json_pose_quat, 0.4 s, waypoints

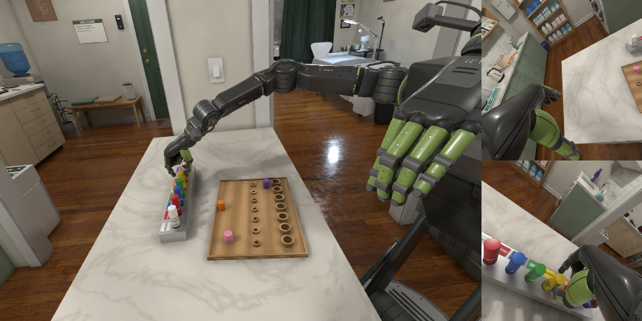R 665 -446 96, 4 -1 -100, 91 -41 4, 17, tips 15 24 124, 15 68 126, 7 45 64, -10 42 57, -22 41 52. L 448 128 335, 0 0 -100, -100 0 0, 96, tips 15 12 123, 21 -106 124, 4 -106 125, -13 -107 122, -28 -104 102. Base. Camera 746 290 511, -33 -81 -48, -91 41 -6
{"right": {"position": [0.665, -0.446, 0.096], "rotation": [0.016, 0.841, 0.541, 0.011], "gripper": 0.017, "thumb": [0.015, 0.024, 0.124], "index": [0.015, 0.068, 0.126], "middle": [0.007, 0.045, 0.064], "ring": [-0.010, 0.042, 0.057], "little": [-0.022, 0.041, 0.052]}, "left": {"position": [0.448, 0.128, 0.335], "rotation": [0.001, 0.707, -0.707, -0.002], "gripper": 0.096, "thumb": [0.015, 0.012, 0.123], "index": [0.021, -0.106, 0.124], "middle": [0.004, -0.106, 0.125], "ring": [-0.013, -0.107, 0.122], "little": [-0.028, -0.104, 0.102]}, "base": [0.000, 0.000, 0.000]}

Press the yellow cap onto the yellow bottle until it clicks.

{"right": {"position": [0.664, -0.445, 0.104], "gripper": 0.019, "index": [0.015, 0.070, 0.126], "middle": [0.006, 0.044, 0.074], "ring": [-0.010, 0.040, 0.065], "little": [-0.021, 0.040, 0.059]}}
